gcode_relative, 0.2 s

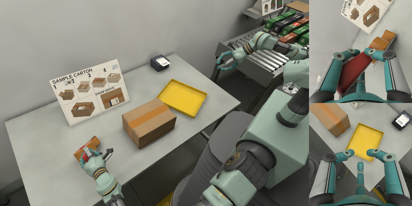R 403 -357 349, 53 37 -77, 18 -93 -32, 36, tips 0 -26 147, 22 13 147, -22 13 147. L 607 458 184, 95 -19 -26, -29 -83 -48, 16, tips 0 19 144, 8 -5 145, -18 -7 146. Base. Camera 120 608 1015, 41 -53 -74, -75 -66 6

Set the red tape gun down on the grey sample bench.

T1 G91 G1 X-0.2 Y-0.3 Z0.0 A0.0 B0.0 C0.0 S36.2
T2 G91 G1 X1.1 Y1.3 Z-30.6 A0.0 B-0.1 C3.2 S0.3
